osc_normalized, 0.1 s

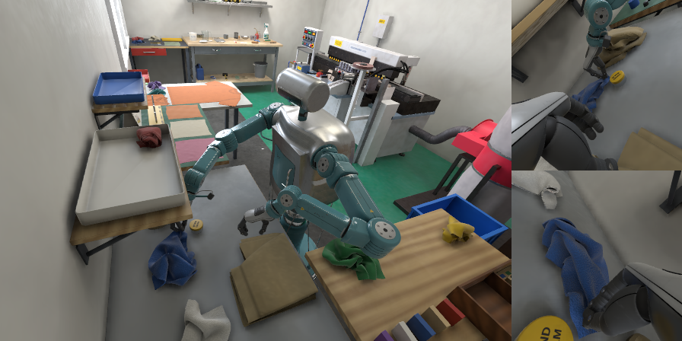R 643 88 36, 5 3 -100, 81 59 5, 0, tips 15 39 125, 21 46 124, 5 53 126. L 399 276 142, -1 0 -100, -92 39 1, 40, tips 15 -19 124, 21 -74 125, 4 -74 125. Base. Camera 663 806 860, -34 -73 -59, -92 37 7

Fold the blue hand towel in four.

[-0.045, 0.024, 0.046, 0.014, -0.011, 0.000, 1.00, 0.000, 0.000, 0.000, 0.000, 0.000, 0.000, 0.000, 0.000, 0.000, 0.000, 0.000, 0.000, 0.000, 0.000, 0.000, 0.16, 0.000, 0.000, 0.000, 0.000, 0.000, 0.000, 0.000, 0.000, 0.000, 0.000, 0.000, 0.000]
